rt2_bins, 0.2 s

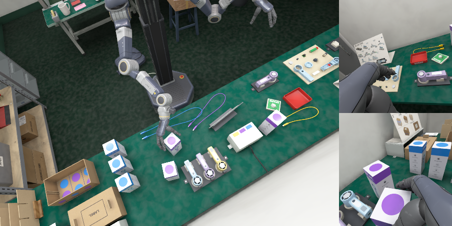R 790 -234 151, 66 24 -71, 35 -94 0, 96, tips 15 -12 123, 21 106 124, 4 106 125, -13 107 122, -28 104 102. L 399 545 310, 25 -7 -97, -83 -52 -18, 96, tips 15 12 123, 21 -106 124, 4 -106 125, -13 -107 122, -28 -104 102. Base. Camera 1092 -252 1111, -44 7 -90, 39 91 -12

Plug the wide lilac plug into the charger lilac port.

0 130 129 124 128 128 128 0 128 128 128 128 128 128 128 128 128 128 128 128 128 128 128 128 128 128 128 128 128 0 128 128 128 128 128 128 128 128 128 128 128 128 128 128 128 128 128 128
